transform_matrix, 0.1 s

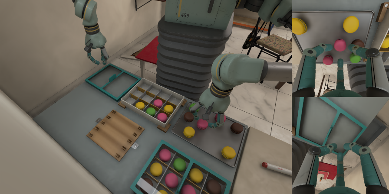R 318 -386 119, 0 0 -100, -23 -97 0, 21, tips 0 -19 147, 16 9 146, -16 9 147. L 424 155 66, 0 0 -100, 31 -95 0, 48, tips 0 32 147, 28 -16 147, -28 -16 146. Base. Camera 801 77 553, -60 -28 -75, -40 92 -2
right matrix: 0.972 -0.234 0.002 0.318 -0.234 -0.972 0.001 -0.386 0.002 -0.001 -1.000 0.119; gripper: 0.021; thumb: 0.000 -0.019 0.147; index: 0.016 0.009 0.146; middle: -0.016 0.009 0.147
left matrix: 0.951 0.309 -0.004 0.424 0.309 -0.951 -0.001 0.155 -0.004 -0.001 -1.000 0.066; gripper: 0.048; thumb: 0.000 0.032 0.147; index: 0.028 -0.016 0.147; middle: -0.028 -0.016 0.146
base: 0.000 0.000 0.000

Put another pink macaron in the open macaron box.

right matrix: 0.972 -0.234 0.002 0.319 -0.234 -0.972 0.001 -0.386 0.002 -0.001 -1.000 0.119; gripper: 0.022; index: 0.017 0.009 0.147; middle: -0.017 0.009 0.147
left matrix: 0.951 0.309 -0.004 0.424 0.309 -0.951 -0.001 0.155 -0.004 0.000 -1.000 0.062; gripper: 0.047; index: 0.027 -0.015 0.146
